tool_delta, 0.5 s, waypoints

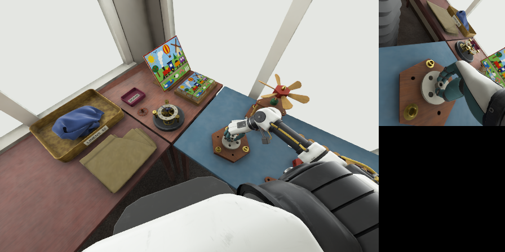R 221 670 362, -1 100 2, -99 -1 12, 16, tips 15 29 125, 24 61 125, 7 60 125, -10 42 57, -22 42 52. Base. Camera 732, 0 83 55, 100 0 0

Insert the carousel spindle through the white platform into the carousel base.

R500500501500500500524t500490500i500514500m499514500r500498507l501497505 B500500500
